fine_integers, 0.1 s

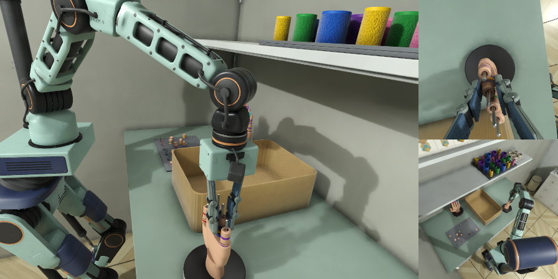R 493 -402 174, 0 -1 -100, -98 -17 0, 24. Base. Camera 377 -792 531, 18 90 -39, 98 -17 6
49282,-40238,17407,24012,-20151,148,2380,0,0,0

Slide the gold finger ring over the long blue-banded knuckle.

49273,-40237,16964,24007,-20149,161,0,-1,-1,0
